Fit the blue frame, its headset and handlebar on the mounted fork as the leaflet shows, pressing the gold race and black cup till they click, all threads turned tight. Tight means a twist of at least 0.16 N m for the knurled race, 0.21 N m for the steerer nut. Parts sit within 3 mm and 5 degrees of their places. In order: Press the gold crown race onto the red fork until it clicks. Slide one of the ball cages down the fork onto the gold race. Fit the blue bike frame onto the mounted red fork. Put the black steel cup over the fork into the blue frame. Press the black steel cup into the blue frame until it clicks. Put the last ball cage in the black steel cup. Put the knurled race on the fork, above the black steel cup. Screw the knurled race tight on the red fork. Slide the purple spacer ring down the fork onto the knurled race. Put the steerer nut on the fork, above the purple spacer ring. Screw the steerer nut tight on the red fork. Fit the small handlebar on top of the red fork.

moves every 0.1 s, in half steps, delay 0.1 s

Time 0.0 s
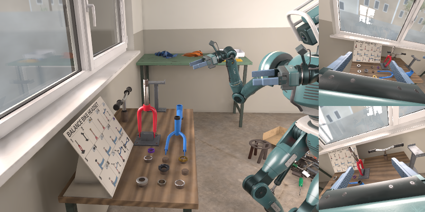C519 R542573620405529492494508600110e620624643 L577554472404513526527501596110e677581409

hold
R500496500 L500496500
R500486500e500486500 L500486500e500486500
R500470500e502470499 L500470500e500470500
R500458500e500458500 L500456500e500458500
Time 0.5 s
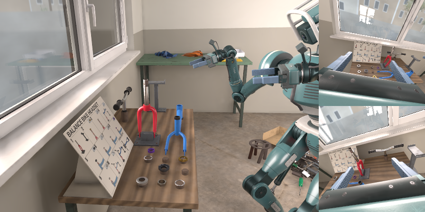C519 R542570620405529492494508600110e620623644 L577552472404513526527501596110e677580409

R500448500e493450505 L500448500e496452500
R500450500e493450505 L500450500e496454500
R500454500e496454501 L500456500e500458500
R500460500e502460499 L500460500e502458499
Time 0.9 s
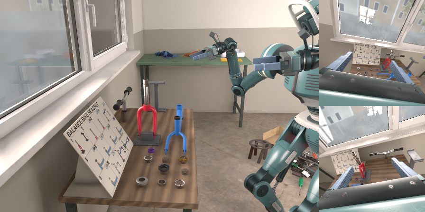C519 R542560620405529492494508600110e619613644 L577541472404513526527501596110e676571409

R500460500e502460499 L500460500e502458499
R500460500e502460499 L500460500e500458500
R500458500e500458500 L500458500e500458500
R500460500e500460500 L500458500e500460500
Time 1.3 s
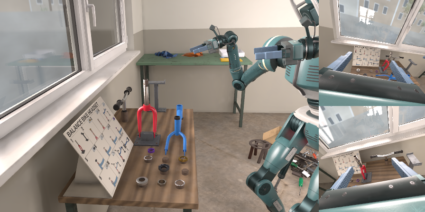C519 R542551620405529492494508600110e619604644 L577533472404513526527501596110e676561409

R500462500e502462499 L500460500e500462500
R500460500e501462497 L500460500e500460500
R500466500e507464495 L500466500e504462500
R500478500e510476494 L500478500e506470500
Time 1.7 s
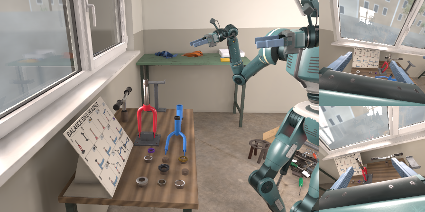C519 R542543620405529492494508600110e619595644 L577524472404513526527501596110e676553409

R500492500
hold
hold
hold
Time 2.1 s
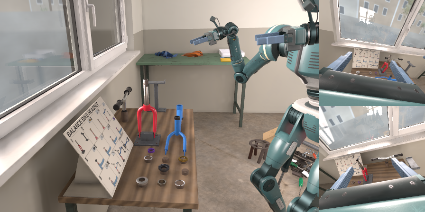C519 R542541620405529492494508600110e621592643 L577522472404513526527501596110e677549409

hold
R494508479501492497460 L503518497498498494460
R487520451504484494460 L508544493497496488460
R484534416507474491460 L514574486496492480460
R483544391508466486467 L517596483494488474460
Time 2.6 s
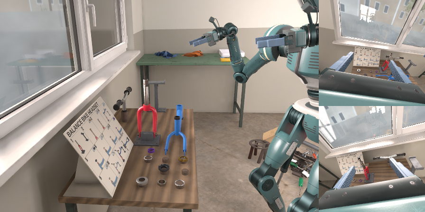C519 R540543615406531487489507599095e620592644 L578527472405517525525501597099e678550409

R488548376509462486500 L520610479493488471500
R496550375512460487500 L522612479494488468500
R507552375512460487500 L522612480494488468500
R516554376512458487500 L522614480496488469500
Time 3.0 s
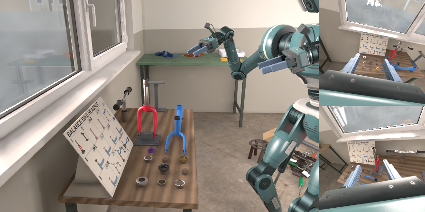C519 R538553590415542467464502593062e615587646 L582548467408537516517500598063e684552409

R525554378515458488500 L522614480496488469500
R535556381515458488500 L524612478496486467500
R544558388515458488500 L524610480498486468500
R550560392517458489500 L524610480500488468500
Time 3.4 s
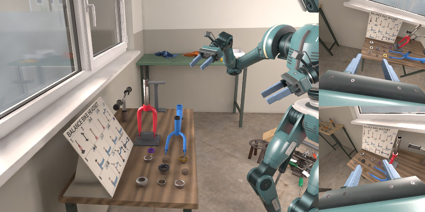C519 R543564564432553449438497579062e607581646 L587572463418557506508501600059e687555409

R560562397520456490500 L524610480498488468500
R568566405520456490500 L523604482499488470500
R576570414522456489500 L520590486501490474500
R582572425523456489500 L518574486500492478500
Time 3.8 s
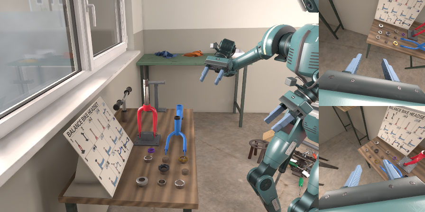C519 R555578542454565440417493555062e597582637 L592595459433574499499500600059e686560410

R587576438526456490500 L513552490500494485500
R592582451526456490500 L509532494501496491500
R596586466528456489500 L504516499500498496500
R598588481531456490500
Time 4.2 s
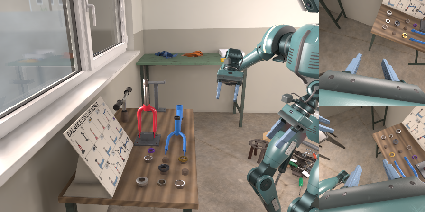C519 R573594529479579442403492525062e593587626 L595608457442581496494500600059e686563411

R598590498532458489500 L500500500
R591588512532462489500
R567566517525470492500
R538538515516482496500
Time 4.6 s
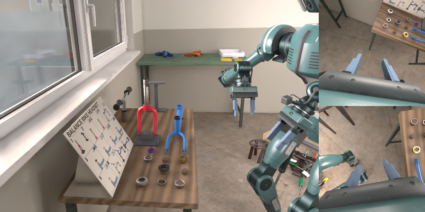C519 R593613527500591459400497493062e593592619 L595608457442582496494500600059e686563411

R517516511
R506504504502498499500
R500500500
hold
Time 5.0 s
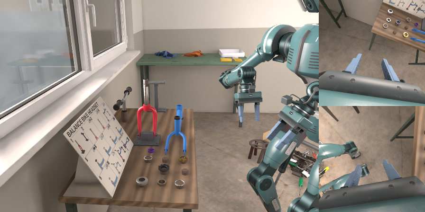C519 R598618529505594466401500485062e594593619 L595608457442582496494500600059e686563411

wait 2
B501499499
B505496497
B510491495
B515486492
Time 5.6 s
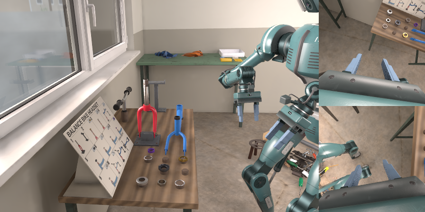C519 R597618530505594466401500485062e593593619 L593608458442582497495500600059e684563411

B520481489
B524476486
B529472484
B532469482
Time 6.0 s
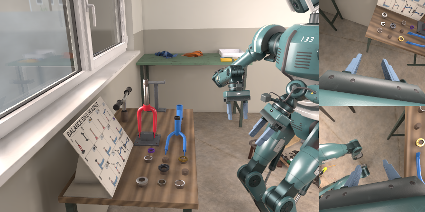C519 R585618537504594466401500489062e585593625 L579608465442582499498500600059e670563415

B535467481
B537465480
B539463478
B540461477
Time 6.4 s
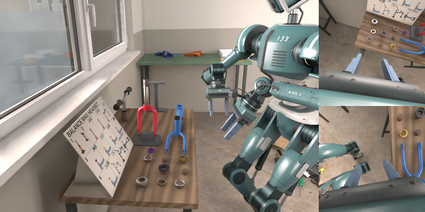C519 R565618550502594466400500494062e571593638 L555608478442582502504500600059e644563423

B540461477
B540461478
B539462478
B538464479
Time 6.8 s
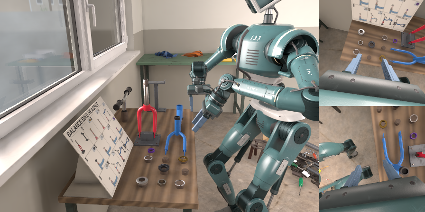C519 R543618566499594466400500501062e555593653 L528608495443582506511500599059e614563434

B536466480
B533469482
B529472483
B525476485
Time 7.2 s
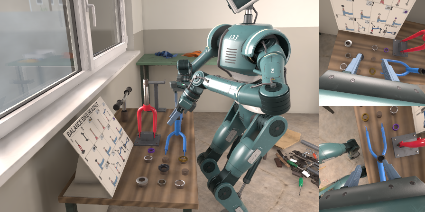C519 R526619581498594466400500507062e542593668 L507608511443582509516500599059e588563446

B521480488
B517484491
B512489494
B507494496
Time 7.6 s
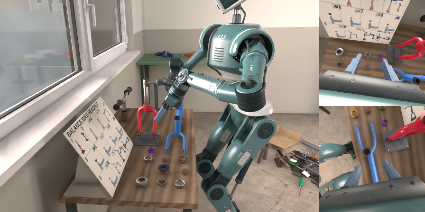C519 R516619590496594466401500510062e535593677 L495608521443582511520500598059e572563453

hold
hold
hold
hold
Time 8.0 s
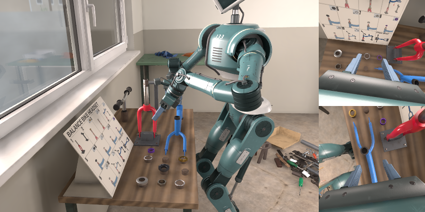C519 R515618591496594466401500511062e534593679 L493608522443582511520500598059e569563455

hold
R508508493 L514516497500496500500
R516516485 L530534495500492500500
R522522480500498500500 L550556491500486500500
R524524480 L565574490500482500500
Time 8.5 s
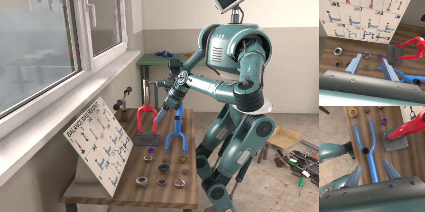C519 R517620590496594466401500511062e534594678 L496612522443582510517500598059e571564454

R519520484 L575584488499478498500
R513512489 L575584488499478498500
R506506493 L574584486500478500500
L572582487500480500500
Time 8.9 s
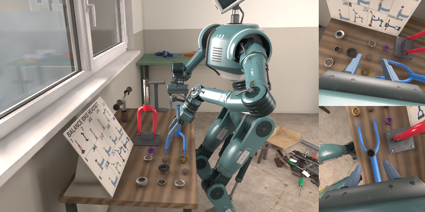C519 R521624586496594466401500510062e536597675 L511628520443582501503500600059e580569454

L564572488500482500500
L552558490500486500500
L538542492499490498500
L524528495499492498500
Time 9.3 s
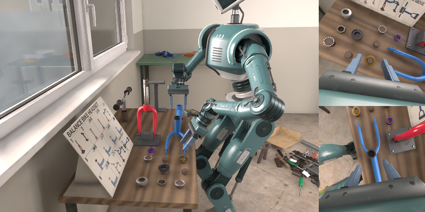C519 R521624586496594466400500510062e536597675 L525643517443582494490499599059e587574456

L512514497
hold
hold
hold
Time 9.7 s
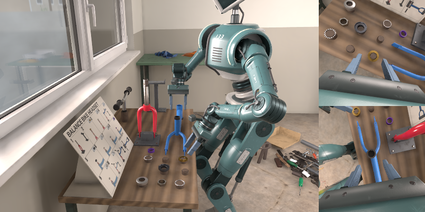C519 R521624586496594466400500510062e536597675 L528647517444582492486500599059e588575456

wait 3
L495506504498494501500
L490514508499486503500
L485524510501480502500
L481532507500480500500
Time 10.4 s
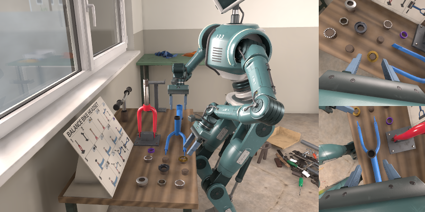C519 R521624586496594466400500510062e536597675 L527648517443582489482500598059e587578458

L481536501500488500500
L481538497
L485534495
L488526498500500500500
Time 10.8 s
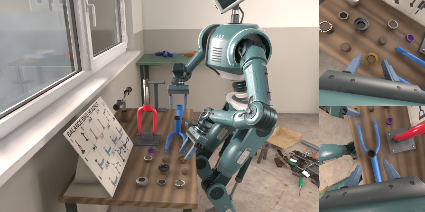C519 R521624586496594466400500510062e536597675 L523656518444582484472500596059e584585462

L495514498
hold
hold
hold
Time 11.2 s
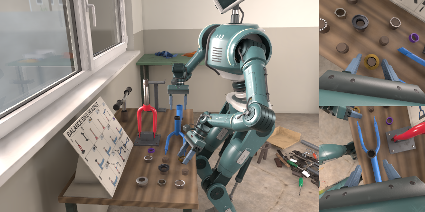C519 R521624586496594466400500510062e536597675 L522659518444582484472500596059e584586463

L500500500500500500460
L500500500500500500460
L500500500500500500460
L500500500500500500460
L500500500500500500490
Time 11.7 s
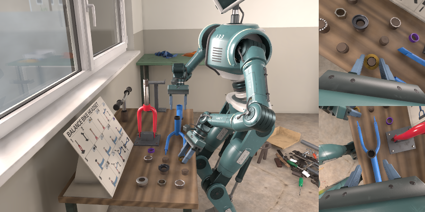C519 R521624586496594466400500510062e536597675 L522659518444582484473500596042e584586463

L500500500500500500490
L500500500500500500490
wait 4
L499478503500502500500
L498454505500506500500
L492426512500512500500
